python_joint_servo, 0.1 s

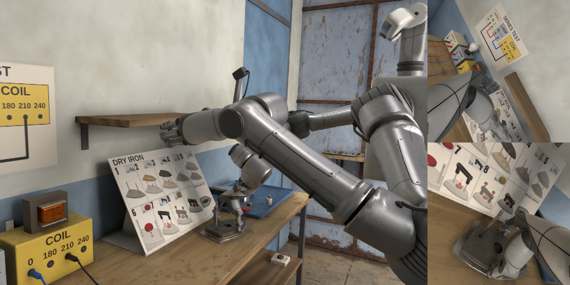R joints 83 -5 -87 72 -135 84 -73, 500 238 28, -1 1 -100, 99 -12 -2, 82, tips 11 4 135, 26 103 136, 8 102 136, -11 47 60. L joints -35 51 58 125 -96 45 -87, 413 515 390, 81 -59 -8, -54 -78 31, 104, tips 9 10 133, 25 -112 135, 6 -113 135, -11 -113 131. Torso joints 740. Base. Camera -141 1058 448, 65 -75 -13, -75 -66 3
right.servo_j([1.450, -0.090, -1.519, 1.249, -2.352, 1.474, -1.272])
right.gripper.move(0.082)
right.move_thumb(0.011, 0.004, 0.135)
right.move_index(0.026, 0.103, 0.136)
right.move_middle(0.008, 0.102, 0.136)
right.move_ring(-0.011, 0.047, 0.060)
left.servo_j([-0.614, 0.894, 1.009, 2.181, -1.676, 0.787, -1.515])
left.gripper.move(0.104)
left.move_thumb(0.009, 0.010, 0.133)
left.move_index(0.025, -0.112, 0.135)
left.move_middle(0.006, -0.113, 0.135)
left.move_ring(-0.011, -0.113, 0.131)
torso.move(0.740)
base.move(0.000, 0.000, 0.000)

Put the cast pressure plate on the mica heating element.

right.servo_j([1.450, -0.088, -1.519, 1.249, -2.350, 1.472, -1.274])
right.gripper.move(0.067)
right.move_thumb(0.013, 0.039, 0.129)
right.move_index(0.025, 0.085, 0.136)
right.move_middle(0.007, 0.085, 0.134)
right.move_ring(-0.011, 0.046, 0.060)
left.servo_j([-0.614, 0.894, 1.008, 2.181, -1.676, 0.787, -1.515])
